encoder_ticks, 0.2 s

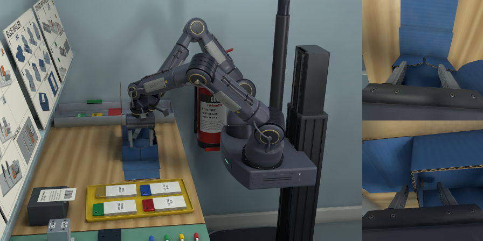R joints 3 35 7 109 -71 24 60, 538 -198 817, 44 -1 -90, 1 100 -1, 61. L joints -14 51 18 79 -35 66 -46, 519 16 861, 0 0 -100, 100 -1 0, 68. Torso joints 436. Base. Camera 586 1734 1641, -12 -92 -37, -99 13 0
2082,2446,2126,3285,1246,2327,2732,61,1892,2624,2249,2941,1654,2804,1525,68,436,0,0,2048

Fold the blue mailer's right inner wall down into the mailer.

1987,2450,1996,3316,1015,2229,2989,61,1893,2632,2244,2948,1648,2789,1529,68,436,0,0,2048
